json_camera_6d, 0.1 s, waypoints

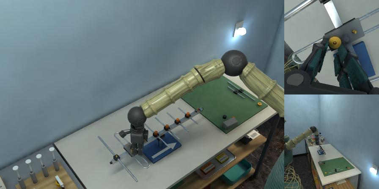R -21 268 1623, 0 74 67, 13 -66 74, 23. Base. Camera 2231, 0 -75 -67
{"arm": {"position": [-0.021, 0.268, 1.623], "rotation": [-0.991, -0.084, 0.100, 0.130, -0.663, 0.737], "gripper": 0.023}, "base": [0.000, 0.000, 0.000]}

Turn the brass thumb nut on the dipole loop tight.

{"arm": {"position": [-0.025, 0.278, 1.611], "rotation": [-0.688, -0.480, 0.544, 0.725, -0.463, 0.509], "gripper": 0.014}, "base": [0.000, 0.000, 0.000]}
